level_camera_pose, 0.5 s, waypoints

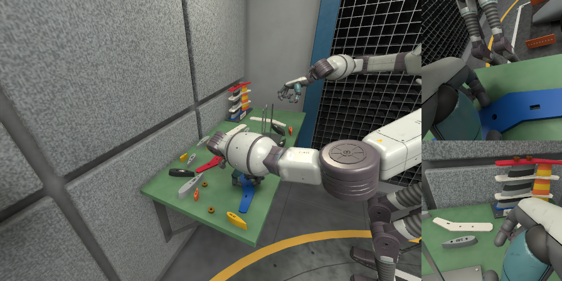R 427 393 1121, -43 86 -29, -55 1 84, 26, tips 24 26 133, 25 91 135, 8 54 93. L 118 616 658, 0 100 1, -100 0 -4, 27, tips 24 -25 134, 25 -90 136, 8 -55 93. Base. Camera 1422, -4 49 87, 100 8 0
R607598530457586471445501584026t500500500i500500500m500500500 L529654415500600501400500496027t500500500i500500500m500500500 B500500500

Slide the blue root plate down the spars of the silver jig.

Ri499500500m500500499 L529654415499600501400500496011t502476492i504523490m500501493
